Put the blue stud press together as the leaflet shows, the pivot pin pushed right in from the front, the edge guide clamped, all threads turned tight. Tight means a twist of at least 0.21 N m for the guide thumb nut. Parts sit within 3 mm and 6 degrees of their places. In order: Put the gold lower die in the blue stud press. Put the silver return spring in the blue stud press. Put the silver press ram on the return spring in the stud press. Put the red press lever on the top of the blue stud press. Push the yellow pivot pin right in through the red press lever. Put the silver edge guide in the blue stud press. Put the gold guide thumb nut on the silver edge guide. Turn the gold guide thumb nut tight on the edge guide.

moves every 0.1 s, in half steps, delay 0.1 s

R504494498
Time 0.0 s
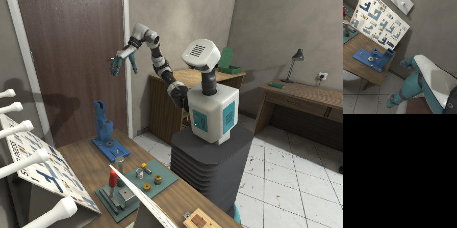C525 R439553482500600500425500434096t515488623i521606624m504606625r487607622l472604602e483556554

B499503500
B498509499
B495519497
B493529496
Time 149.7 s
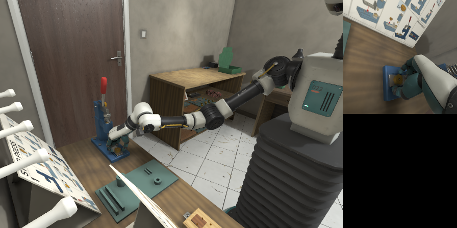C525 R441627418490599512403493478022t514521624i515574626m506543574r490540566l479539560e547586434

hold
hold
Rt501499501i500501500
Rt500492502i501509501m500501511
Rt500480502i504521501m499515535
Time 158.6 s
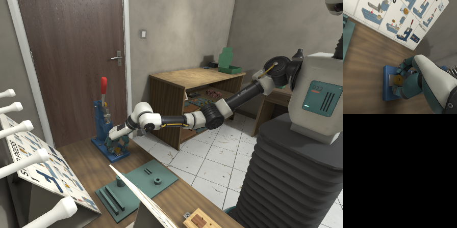C525 R441627418489599513405493469036t515521624i523572625m506572625r490540566l479539559e548586436

R504496502500460500500
R504496502498460500500
R502496502498462500500
R504496500500468500500
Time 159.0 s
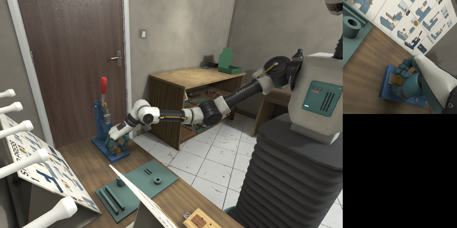C525 R441626418486599509417493444036t515521624i523572625m506572625r490540566l479539559e546583441

R504496500500476500500
R504494500500486500500
hold
hold
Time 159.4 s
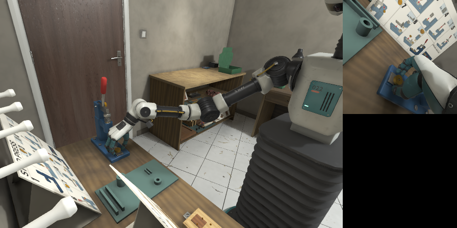C525 R441627418484599506429493430036t515521624i523572625m506572625r490540566l479539559e544581443

hold
Rt500505500i500495500m500495500
R504496500500502498500
R504496500500504498500t500505500i500495500
R504496498500508500500t500505500i500495500m500495500
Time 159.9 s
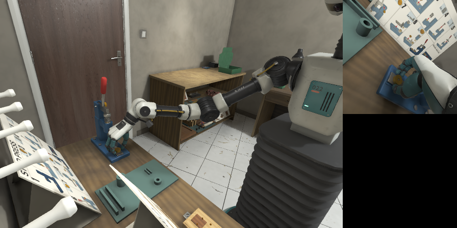C525 R441626418485599506428493431027t515525624i523567625m506568625r490540566l479539559e544580443

R504496498500512500500t500499500i500495500m500495500
R502496498500518500500t500499500i500495500
R502496498500526500500i500497500m501500500
R502496500500532500500t501516496i499494498m500494497r500500499l500500499
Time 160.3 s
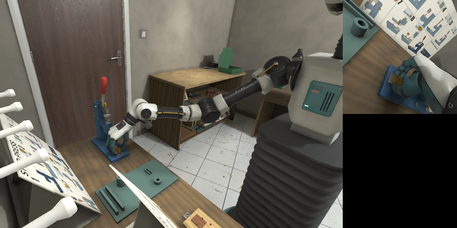C525 R441626418486599507422494438024t515525625i524563626m506564625r490540566l479539559e545582442

R502496500500534502500t503530490i498488495m500488494r500500497l500500498
R502496500500534502500t503529490i498488495m499487494l501500497
R502494500500536502500t503529489i498488495m499486494r500500497
R500494500502536500500t505532487i498487495m499484493r500500497l501501497
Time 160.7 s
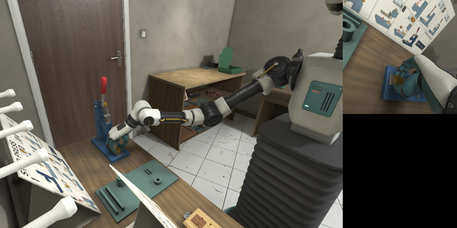C525 R441627418488599510410493458018t513529624i524560624m506564625r490540563l479539557e547585439

R500494502502536500500t507535485i497485494m499482492
R500494502502536500500t509536483m499481491r500500497l500500498
R500494504500536500500r500500497l500500498
R500494504500536500500t512537483i498487495l500500498
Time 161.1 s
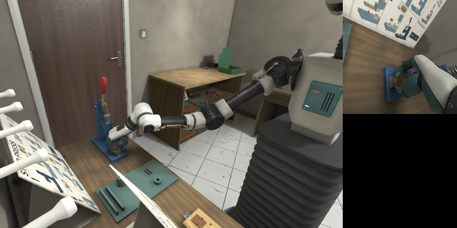C525 R441627417491599513402494481017t509529624i523558624m508564625r490540560l479539554e548586434

R500494506502534500500
R502494506502532500500t516537483m496480490r500501498l500501498
R502494506502520500500
R502494508502510500500t518537483m497478490
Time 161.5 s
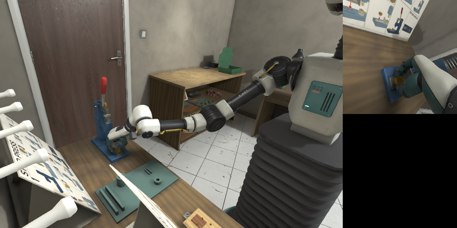C525 R441627417494599514400493502016t507530623i524557624m506565625r491541557l479540552e547585428

Rt518536483m501481491r499501499l500501499
hold
Rt519536483r499502499
Rt510519494i498493498m500490496r500501500
Rt499500500i500499500m499500500r501499500l500499500
Rt499498500i500502500m499502500
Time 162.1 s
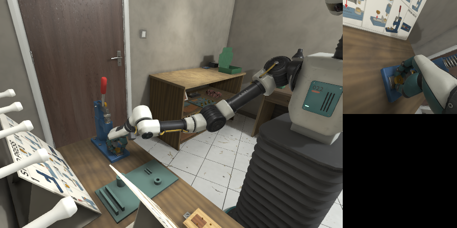C525 R441627417494599514400493503016t508530623i525558624m505564625r490542556l478541551e547584428

R502494506t500496500i500504500m499504500
Rt503492500i501510500m500508500r500499502l501500501
Rt506492500i500512500m501507500r500499504l501499505
Rt506496501i498511501m502503500r499499507
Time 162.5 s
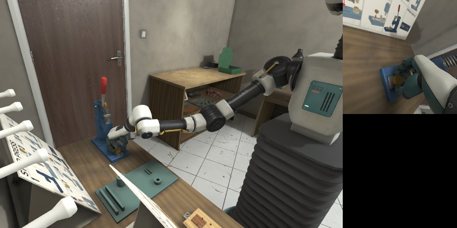C525 R441626418494599515400493504029t508524623i526565624m504570625r491540557l478540551e547584428

Rt505500501i498505501l500499503
Ri498500501l500500503
Rr500500502l500500503
Rr500500502
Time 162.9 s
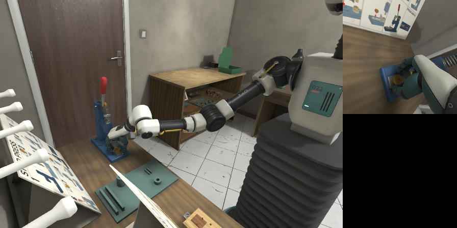C525 R441627418494599515400494504035t514522624i524572625m506572625r490540563l478539556e547584428

Rr500500502
Rl500500501
R504492500t501495500i500506500m500505500r500501501
R506472500l501500501
R514452498
R534440495t500498500
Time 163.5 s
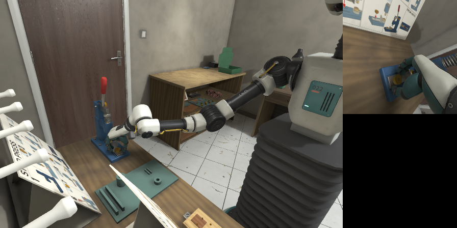C525 R441625418494599515400494504042t515519624i523575626m506575625r490540566l478539559e547584428

R560440493
R576438492
R584436490
R584438490
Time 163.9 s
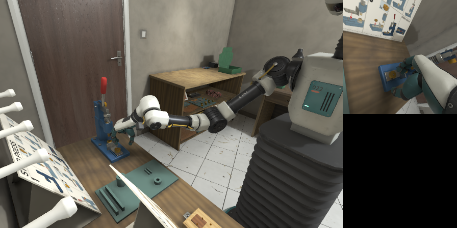C525 R451614417494599515400493504045t515517624i523577626m506577625r490540566l479539559e551590433

R580442488
R568452490
R552464493
R530478495
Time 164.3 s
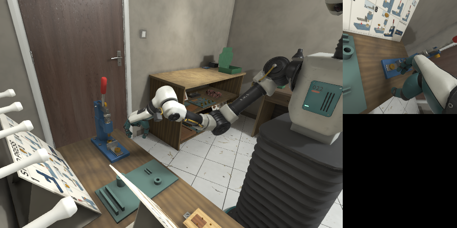C525 R466603414493599515400493504045t515517624i523577626m506577625r490540566l479539559e557594437

hold
hold
R502496500
hold
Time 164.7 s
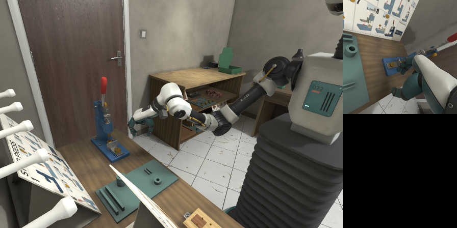C525 R469600414494599515400493504045t515517624i523577626m506577625r490540566l479539559e558595437

hold
hold
hold
hold
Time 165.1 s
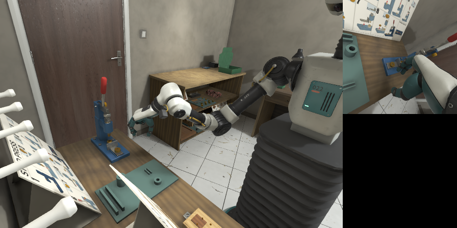C525 R469600414494599515400494504045t515517624i523577626m506577625r490540566l479539559e558595437

hold
hold
hold
hold
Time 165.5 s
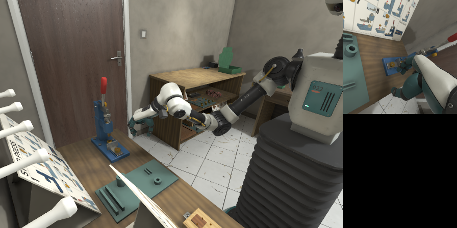C525 R469600414494599515400494504045t515517624i523577626m506577625r490540566l479539559e558595437

done
